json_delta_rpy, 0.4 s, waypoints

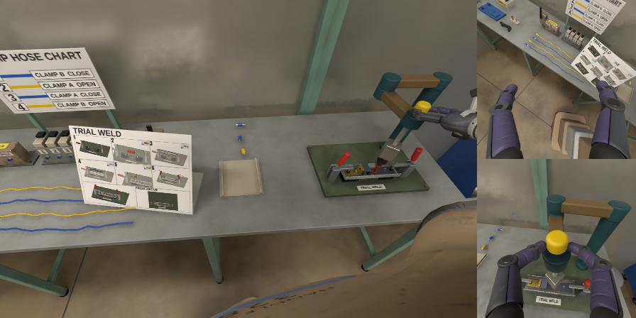R 297 -763 1210, 87 -29 -40, -32 -95 0, 33, tips 0 -24 146, 0 25 146. L 324 444 1421, 68 1 -73, 20 -96 17, 126, tips 0 75 146, 0 -74 147. Base. Head -28 50. Camera 79 -37 1626, 57 -30 -77, -47 -88 0

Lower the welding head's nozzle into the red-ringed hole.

{"right": {"position": {"x": -45.3, "y": 15.4, "z": 20.7}, "rotation": {"roll": 0.1, "pitch": 0.1, "yaw": 0.1}, "grip": 0.53, "thumb": {"thumb_x": 0.0, "thumb_y": -17.5, "thumb_z": 0.0}, "index": {"index_x": 0.0, "index_y": 16.8, "index_z": -0.1}}, "left": {"position": {"x": 0.6, "y": -0.6, "z": 0.1}}, "base": {"forward": 0.0, "left": -0.1, "turn_left": 0.0}, "head": {"pan": 0.1, "tilt": 0.0}}
